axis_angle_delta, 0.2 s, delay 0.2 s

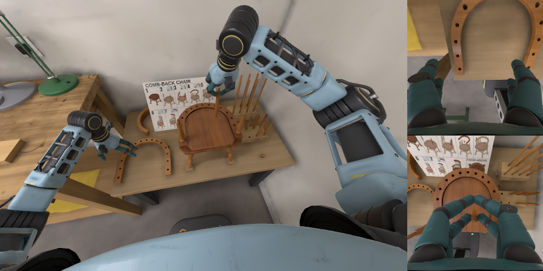R 544 -121 413, 43 3 -90, 9 -100 1, 0, tips 19 -8 131, 19 6 131, -19 12 131, -19 -14 131. L 474 333 160, 0 0 -100, 0 -100 0, 112, tips 19 66 131, 19 -66 131, -19 -66 131, -19 66 131. Base. Head -8 54. Camera 126 -10 718, 58 -8 -81, -14 -99 0

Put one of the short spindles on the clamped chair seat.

right position: -1.5 11.3 2.2; rotation: 0.08 0.02 1.00 4.6; thumb: 0.0 0.2 -0.1; index: 0.0 -0.3 -0.2; middle: 0.0 -0.6 -0.2; ring: 0.0 0.6 -0.2
base: 0.0 0.0 0.0
